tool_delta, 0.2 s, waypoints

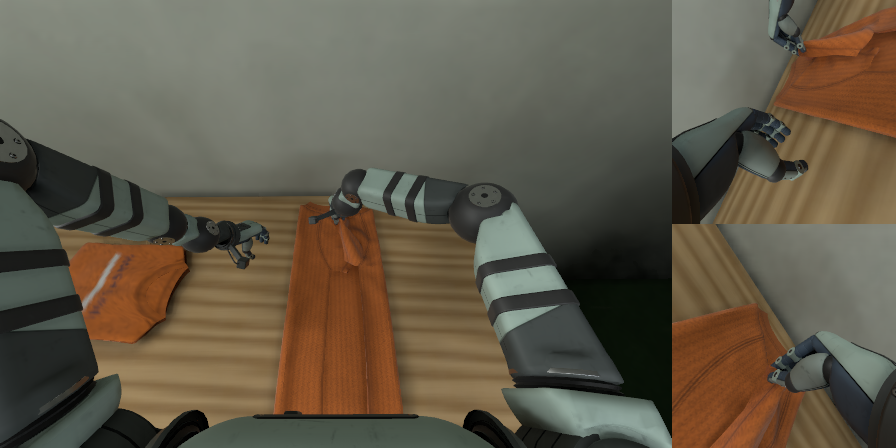R 0 590 478, 1 100 -1, -17 1 99, 0, tips 13 31 105, 18 42 106, 3 43 107, -11 39 103. L -209 568 360, 1 100 -1, -42 0 -91, 40, tips 13 -13 104, 18 -66 105, 3 -66 105, -10 -66 102. Base. Head 0 52. Camera 688, 0 79 61, 100 0 0

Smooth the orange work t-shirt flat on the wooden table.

R511502518500500500500t507542473i497474485m501484490r500500500 L500500500500500500501t500501500i500500500m500500500r500500500 E501500
